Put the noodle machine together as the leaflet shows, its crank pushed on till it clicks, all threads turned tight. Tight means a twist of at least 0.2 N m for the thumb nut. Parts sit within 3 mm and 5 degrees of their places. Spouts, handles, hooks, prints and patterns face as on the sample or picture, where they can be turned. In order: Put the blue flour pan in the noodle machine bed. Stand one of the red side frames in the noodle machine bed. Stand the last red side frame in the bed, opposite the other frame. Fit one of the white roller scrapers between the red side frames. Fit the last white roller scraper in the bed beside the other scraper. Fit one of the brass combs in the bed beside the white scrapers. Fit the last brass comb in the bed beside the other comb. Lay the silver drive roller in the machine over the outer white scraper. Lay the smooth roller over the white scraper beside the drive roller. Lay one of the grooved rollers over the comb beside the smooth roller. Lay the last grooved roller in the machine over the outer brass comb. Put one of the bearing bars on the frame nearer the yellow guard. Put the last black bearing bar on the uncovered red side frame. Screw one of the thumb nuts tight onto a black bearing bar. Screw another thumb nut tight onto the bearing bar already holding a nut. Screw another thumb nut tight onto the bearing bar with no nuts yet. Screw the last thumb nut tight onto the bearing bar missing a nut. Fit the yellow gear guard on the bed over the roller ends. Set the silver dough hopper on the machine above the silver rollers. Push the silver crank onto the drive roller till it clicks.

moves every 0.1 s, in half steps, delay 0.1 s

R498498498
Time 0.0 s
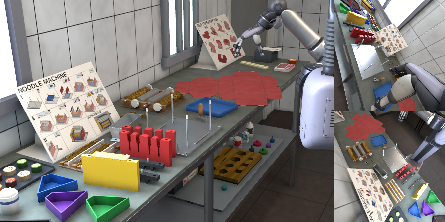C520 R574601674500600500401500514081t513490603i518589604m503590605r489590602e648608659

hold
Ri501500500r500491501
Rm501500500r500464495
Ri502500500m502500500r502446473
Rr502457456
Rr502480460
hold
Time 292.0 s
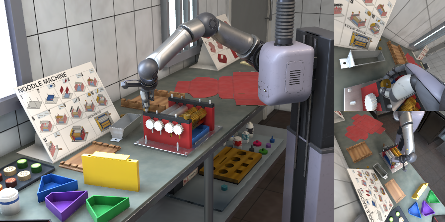C520 R475643649500600501494499600019t511524604i520553605m505556605r492536547e533570667

R504498500500450500500t500497500i500503500m500503500e514468521
R504498500500422500500t500497500i500503500m500503500
R502496500500396500500m500502500
R504496498500380500500e531436561
R506498497500372500500
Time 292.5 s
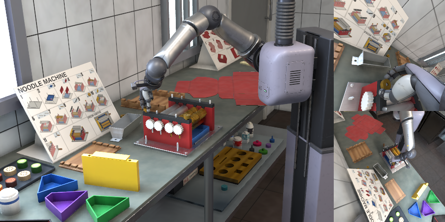C520 R475643649500600500457499590027t512520604i520558605m505560605r492536547e536563671

R506498497500370500500
R506500497500370498500i500501500r500499503e516466595
R506498497500370498500r500498505
R506498497498382500500t501500500r500498505
R504498500498418500500r500499504
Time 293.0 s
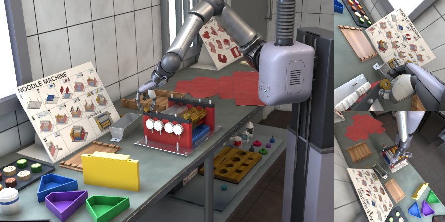C520 R475643649500600500403500524028t512519604i520559605m505560605r492535549e540554688

Rr500499503
R504498498500484500500r500500503
R502498496r500500502
hold
Ri500501501r500500501
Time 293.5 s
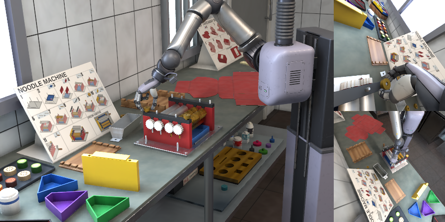C520 R476643649500600500401500488028t512519604i520559605m505560605r492534554e540554697

Ri500500501m500498500
Rt500504501i500495500m500495500
R502498498500504500500i500493500m500495500
R502498498500510500500m500495500
R502498498500520500500t500502499i500499499m500498499
R502500498500548500500t501512496i499494498m500494497r500500499e502498460
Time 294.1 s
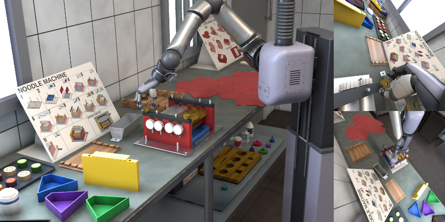C520 R475643649500600500400500491021t512522605i520555606m505556606r492534555e540554696

R502500500500584500500t502522492i498490496m499489495r500500497
R500498500500612502500t504527490i498487496m499486494e497512412
R500498500502628502500t505526490
R500498500502634502500t506526490i498488496m500486494r500500498
R502498502500634500500t508527489r500500498e473552418
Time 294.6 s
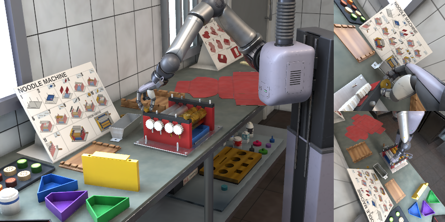C520 R475643649500600500414500551017t508524604i521552605m505555605r492534552e540555683

R504498502500606500500t510526490i497490497r500500498
R506498501500564500500t513524491i497491497m499488495r500500498
Rt515521493i498492497r500500498
Rt516519494i498493497m498490496r500500498
R504498500500504500500t517516495i498494498m498491497r500501498
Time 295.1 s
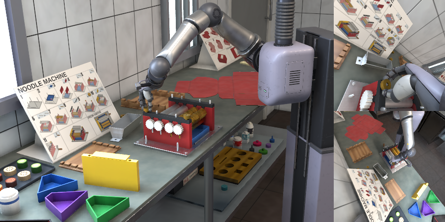C520 R475643649499600500454500589016t505525603i521552605m506555605r492534549e536562672

Rt515515496i498494498
Rt515516495
Ri498492498r500501499
R502498498500500500500t510511498i498495499m500494498
R500498498500494500500t502502500i500499500m500499500r500499500
R500498498500486500500t500499500i500501500m500501500r500499501
R502498498500470500500t500498500i500502500m500502500
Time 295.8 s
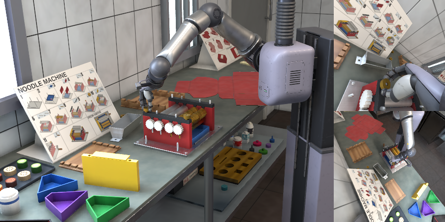C520 R475643649500600500453500588018t506524604i521553606m505555605r492536547e537562672

R502498498500454500500t501497500i500504500m500504500
R502498498500438500500t502495500i500505500m500505500r500500501
R502498500500424500500t504496501m500503500r500499504e513468547
R504498500500416500500t505498501i499502500m500501500r500499505
R506498499500420500500i499501500m500499500r500499505
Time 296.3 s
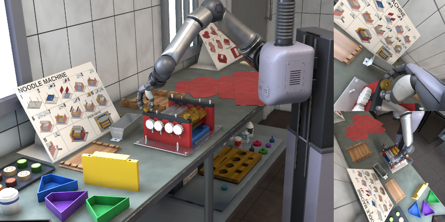C520 R475643649500600500428500569029t508519604i521559606m505561606r492534549e539558677

R506498497500444500500t503501500r500500504
hold
R502500498
hold
hold
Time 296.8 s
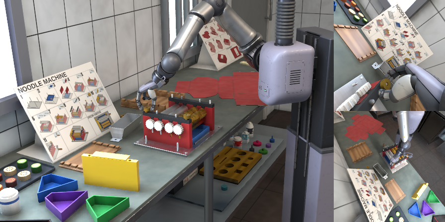C520 R476643649500600500408500539028t512519605i520560606m505560605r492534555e541554683

hold
hold
hold
R502500500
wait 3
R502498500t500505500i500494500m500495500
hold
Rt500505500i500494500m500494500
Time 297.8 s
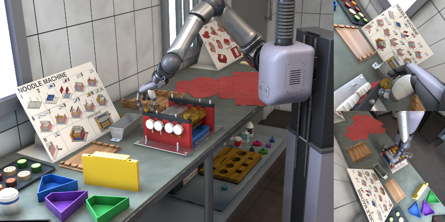C520 R475643649500600500408500539022t512522605i520556606m505557606r492534555e540554684

Rt500501499i500498499m500498499
Rt502516495i499492497m500492496r500500499
Rt503529488i498485494m499486493r500500497
Rt505535483i497482493m499482492
R502498500500502500500
R502496500500506500500m499482491r500500498
R502498500500516500500i497483493r500500498
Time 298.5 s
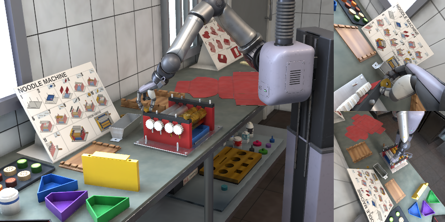C520 R475643649500600500408500539017t513525604i520553605m505555605r492534552e540554683

R500498500500532500500t504532484i498483494m500482492r500500498e494510483
R500498502500564500500t504531485i498484494m501484493r500500498
R500496502500594500500t505530486r500500498
R500498500500614500500t505525490i497488496m499486494r500500498e475550436
R500498502500612500500i497490496m500487494r500501498
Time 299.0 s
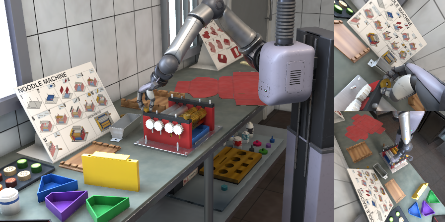C520 R475643649500600500423500564016t509525604i521552605m504555605r492534549e539557678

R502498504500580500500t511521493i497492498m501489496
R506496503t515517495i497495498m501490496
Rt517515496i498497499m500491497r499501499
Rt517513497m499493497
Ri498494498r500501499
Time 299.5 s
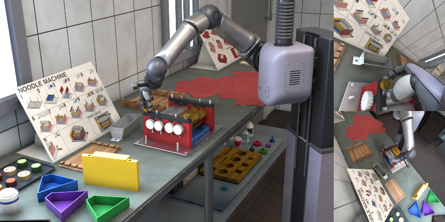C520 R475643649500600500463500593017t505525603i521553605m506555605r491535547e536564671

Rt512514496i498493498m499493497r500501500
R500498498500502500500t506507499i499497499m500497499
Rt499500500i500501500m500501500r500499500
Rt500498500i500502500m500502500r500499500
Rt501497500i500503500m500503500
Rt502496500i500504500m500504500
R502498500t504495500i500505500m500504500r500499503
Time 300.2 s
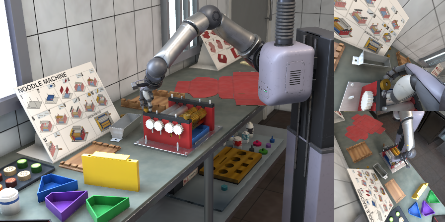C520 R475643649500600500464500593023t505522603i521555605m505558605r491535547e536564671

Rt505497501m500502500r500499504
Rt505499501i499502500r500499505
R502482500t504500501r500499505
R502462500r500500504
R502426500500496500500r500500503
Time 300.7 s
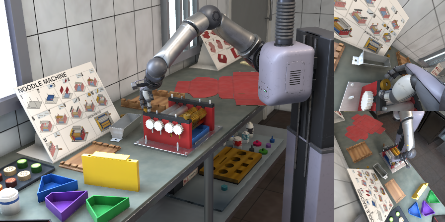C520 R475642649500600500464500593030t511518604i520560605m505560605r491534552e536564671

R502396500500490500500e527460523
R500370504500484500500e532452533
R497358510500480500500e532452539
R484366534500476500500
R464386562500472500500
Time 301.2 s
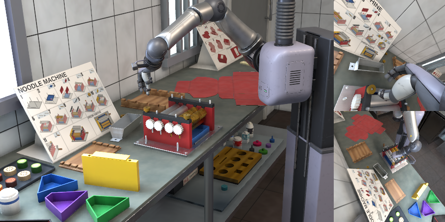C520 R474620650500600500456500590030t512518605i520560605m505560605r491534555e542555677

R448418592500468500500
R436450613500468500500e497488587
R429474626500468502500e490500592
R427490630502470502500e484510592
R427496630502470502500
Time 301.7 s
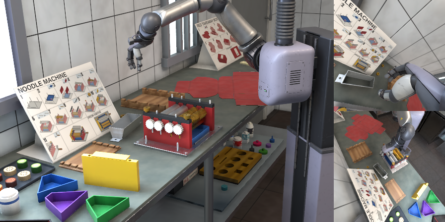C520 R463607669500600499438500579030t512518605i520560605m505560605r491534555e542552693

R427500630502470500500
R426500631500470500500
R426500631500470500500
R426498631500470502500
R427498630500470502500e468558560
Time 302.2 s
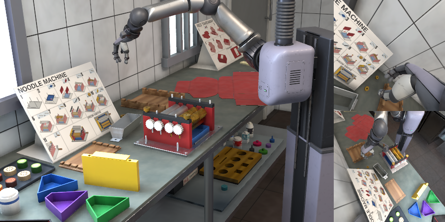C520 R449607693500600499425501566030t512518605i520560605m505560605r491534555e538557706

R427504628500470502500e461568552
R429514628502470502500e454582539
R436542619502468502500e453584531
R445572604502468502500e457592527
R460604577502468502500
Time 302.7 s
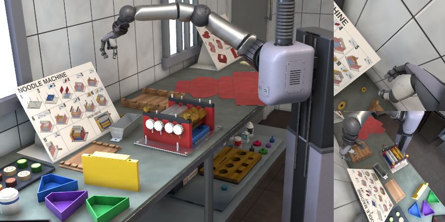C520 R434609718500600499413501548030t512518605i520560605m505560605r491534555e530571715

R475626549502472502500
R488640523500474502500t501500500
R499646508500478500500
R502646500500478500500
R504644498500480500500
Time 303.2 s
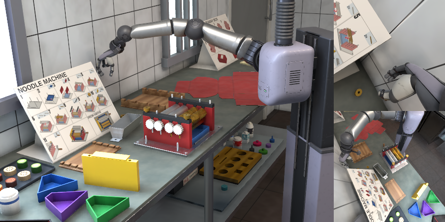C520 R428633729500600500405500530030t512518605i520560605m505560605r491534555e526584721

R504626500500482502500
R504600500500486502500
R504564500
R504532498500496500500
R502512498
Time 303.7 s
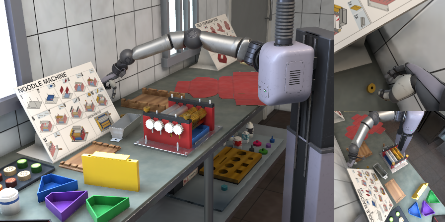C520 R428657729500600500402500519030t513518605i520560605m505560605r491534555e524594723

hold
hold
hold
R504518498t500498500i500502500m500501500
R504538496
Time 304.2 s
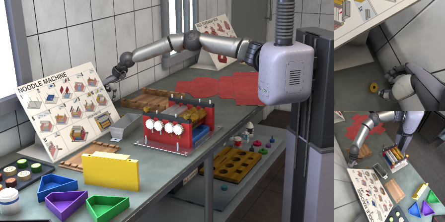C520 R428659729500600500402500519030t513518605i520560605m505560605r491534555e524596723

R504554496t500499500
R502558496m500501500
R502552498
R502544498
R504528498
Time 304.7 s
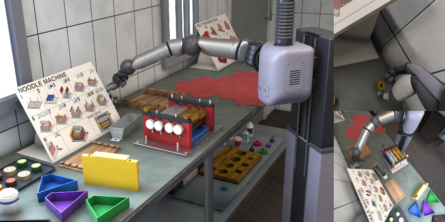C520 R428670729500600500402500519033t513517605i520562605m505562605r491534555e522602721

hold
hold
hold
R502498500
hold
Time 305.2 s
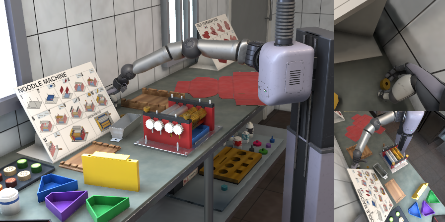C520 R429673729500600500402500519033t513517605i520562605m505562605r491534555e522603721

hold
hold
Rt500506500i500495500m500495500
hold
Rt500506500i500495500m500495500
Rt500505500i500495500m500495500
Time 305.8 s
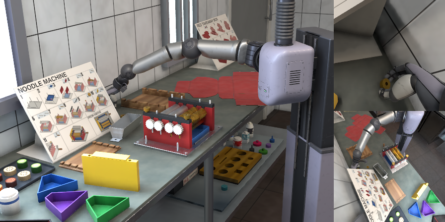C520 R429673729500600500402500519024t513522605i520557605m505558605r491534555e522604721

Rt500502500i500495500m500495500
Ri500499500m500499500
Rt501509498i499497499m500497499
Rt501516495i499495498m500495497r500500498
Rt502519493i499492497m499492496
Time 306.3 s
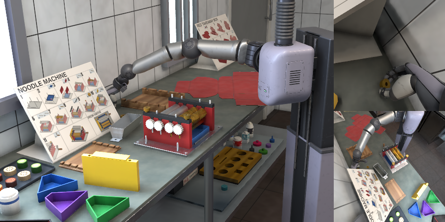C520 R429673729500600500402500519020t513523605i520555606m505556606r491534555e522604721

Rt501517494r500500497
Rt501517495i499491498m499490497
Rm500490497r500500498
Rr500500498
hold
Rr500500498
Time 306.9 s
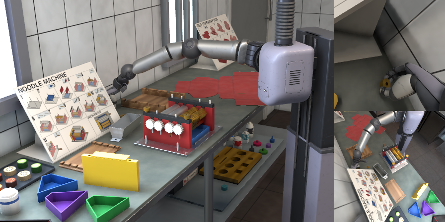C520 R429673729500600500402500519018t513524605i520554605m505555605r491534551e522604721

hold
Rt501518494r500501498
hold
R504496498
hold
Rr500501499
hold
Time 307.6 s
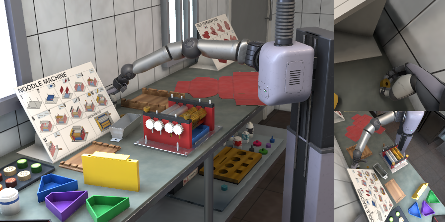C520 R429672729500600500402500519018t513524605i520554606m505555606r491535548e522603721

hold
R502476498
R502452498
R502418498500492500500e514460521
R504390498500480500500e519456530
R504368498500470500500
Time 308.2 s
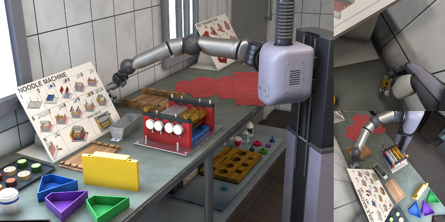C520 R428665728500600500401500517018t513524605i520554606m505555606r491536547e523600722

R504356500500462500500
R510352495500456500500
R517358486500452500500
R530376477500448500500
R543396465500448500500
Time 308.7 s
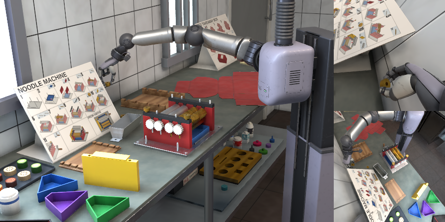C520 R430638728500600500401500489018t513524605i520554606m505555606r491536547e527591726

R557422454500448500500
R570444444500448500500
R582464435500448500500
R589480428498448500500e555494562
R594490423498448500500e553506561
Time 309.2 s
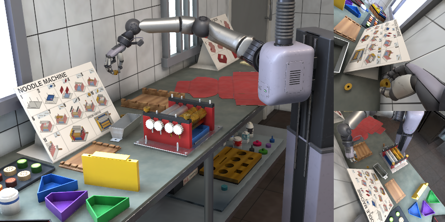C520 R442624718500600500411500455018t513524605i520554606m505555606r491536547e534584735

R598496421500448500500
R598496419500446500500
R598498419500446498500
R598498419500448498500
R598498419500448498500
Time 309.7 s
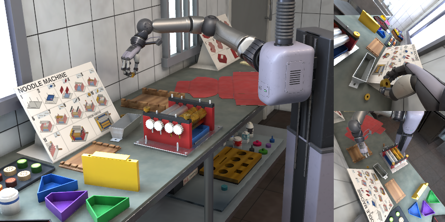C520 R462624701500600500435500424018t513524605i520554606m505555606r491536547e545585746

R598498419500448500500
R598498419498448500500
R596500421498448498500
R593498426500450498500
R578498437500458498500
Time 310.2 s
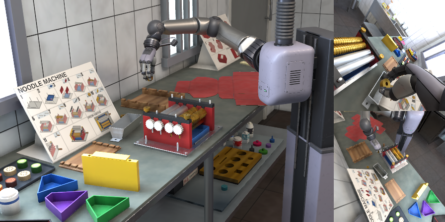C520 R480624687500600500463500407018t513524605i520554606m505555606r491536547e548587749

R561498451500468500500
R537500470
hold
R507500493
R504498496500498498500
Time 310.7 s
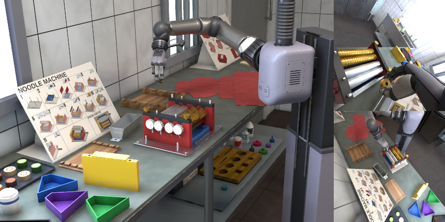C520 R489624680500600500480500402018t513524605i520554606m505555606r491536547e549587749

R502498498
hold
R502498498500500500500t501517495i498491497m500490496
B500501497
B498505490
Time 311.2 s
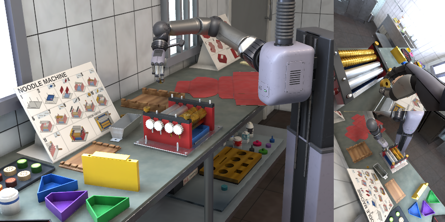C520 R489624680501600500480500402018t513524605i520554605m505555606r491536547e548586749

B496510478
B495515466
B493520455
R502498498 B492525445
B491529437
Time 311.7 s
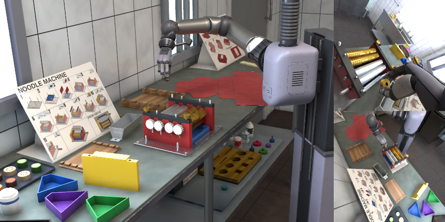C520 R496624687501600499469500405018t512524605i520554605m506555605r491536547e560586750

B490531430
B489533425
B489535421
B489536420
B489536420
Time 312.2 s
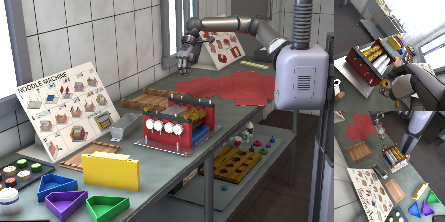C520 R517624702500600499445499417018t512524605i520554605m506555605r491536547e594586745

B489535422
B490533426
B491530432
B492527440
B492523448
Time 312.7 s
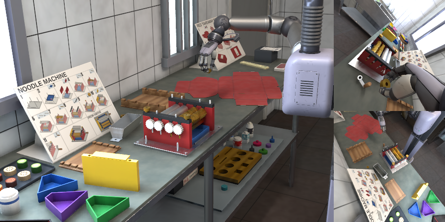C520 R540624710500600499425500434018t512524605i520554605m506555605r491536547e627587731

B493518458
B495513469
B497508482
B499504493
hold
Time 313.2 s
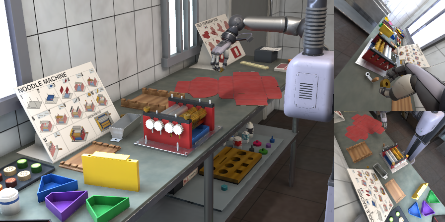C520 R551624712500600499417500444018t512524605i520554605m506555605r491536547e642587720

hold
hold
hold
R497498488500492500500
R494500479500482500500
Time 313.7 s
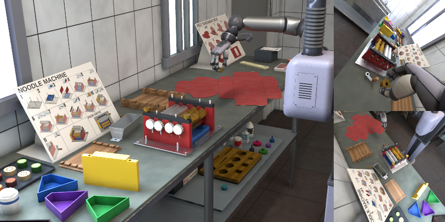C520 R551624712500600499417500444018t512524605i520554605m506555605r491536547e642587720

R488502465500468500500
R485504455500458500500
R483504450500452500500
R482506446500450500500t502518494i499492497
R482506446500450500500
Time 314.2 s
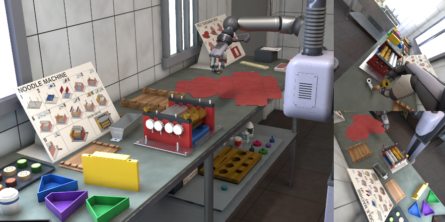C520 R548625704500600499436500423018t512524605i520553605m506555605r491536547e634584720

R482504444500448502500
R482504444500448502500
R482504444500448500500
R484504443500448500500
R482504444500450500500
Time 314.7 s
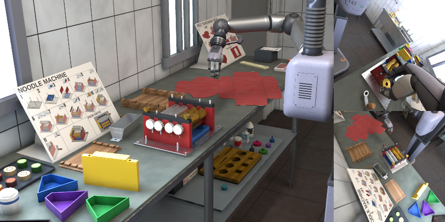C520 R545626694500600500463500407018t513524605i520554605m506555605r491536547e625582719

R482506444500450500500
R482506446500448500500
R484506445500448500500
R484506445500448500500
R484506445500448502500
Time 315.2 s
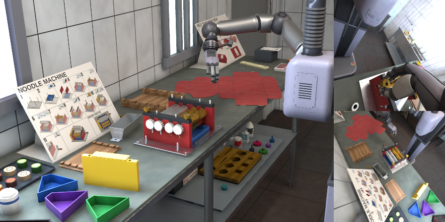C520 R542627684500600500498500400018t513524605i520554605m506555605r491536547e613580716

R484508445500448502500e435508479
R484510447500448500500
R485514449500450500500
R485516451500450500500
R487520453500448500500
